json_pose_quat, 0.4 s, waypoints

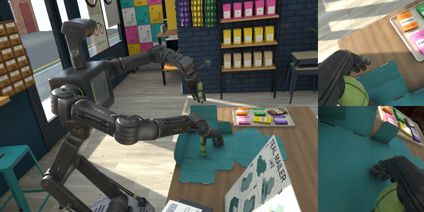R 606 -39 836, 1 1 -100, 52 86 2, 86, tips 12 -6 123, 21 95 126, 4 95 124, -12 96 122, -28 95 107. L 569 175 991, 27 -31 -91, -2 -95 32, 96, tips 16 11 123, 21 -105 125, 4 -100 125, -13 -103 123, -28 -98 105. Base. Camera 662 -1068 1523, -24 89 -40, 97 21 -12
{"right": {"position": [0.606, -0.039, 0.836], "rotation": [0.005, 0.267, 0.964, 0.008], "gripper": 0.086, "thumb": [0.012, -0.006, 0.123], "index": [0.021, 0.095, 0.126], "middle": [0.004, 0.095, 0.124], "ring": [-0.012, 0.096, 0.122], "little": [-0.028, 0.095, 0.107]}, "left": {"position": [0.569, 0.175, 0.991], "rotation": [0.162, 0.978, 0.010, 0.134], "gripper": 0.096, "thumb": [0.016, 0.011, 0.123], "index": [0.021, -0.105, 0.125], "middle": [0.004, -0.100, 0.125], "ring": [-0.013, -0.103, 0.123], "little": [-0.028, -0.098, 0.105]}, "base": [0.000, 0.000, 0.000]}

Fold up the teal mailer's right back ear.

{"right": {"position": [0.603, -0.045, 0.851], "rotation": [-0.001, 0.268, 0.963, 0.006], "gripper": 0.083, "thumb": [0.015, -0.002, 0.124], "middle": [0.004, 0.097, 0.125], "ring": [-0.012, 0.097, 0.122], "little": [-0.028, 0.097, 0.106]}, "left": {"position": [0.565, 0.152, 0.993], "gripper": 0.080, "thumb": [0.015, 0.001, 0.124], "index": [0.021, -0.094, 0.125], "middle": [0.004, -0.093, 0.126], "ring": [-0.012, -0.095, 0.121], "little": [-0.027, -0.093, 0.108]}}
